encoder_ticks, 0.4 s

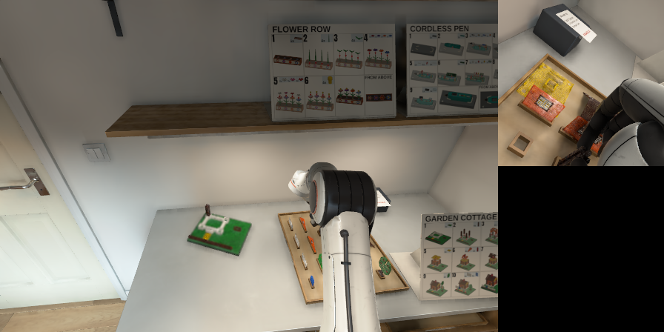R joints 10 44 85 -64 63 92, 697 -237 63, 0 0 -100, 3 -100 0, 1, tips 25 49 154, 26 81 157, 9 61 95, -14 58 85, -30 58 76. Torso joints 536. Base. Camera 32 148 824, 84 -7 -54, -9 -100 0
2158,2552,3011,1315,2762,3094,1,25,49,154,26,81,157,9,61,95,-14,58,85,-30,58,76,536,0,0,2048

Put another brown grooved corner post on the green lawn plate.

2138,2513,3002,1327,2816,3048,0,25,55,152,27,74,154,9,62,90,-14,59,80,-30,59,73,536,0,0,2048
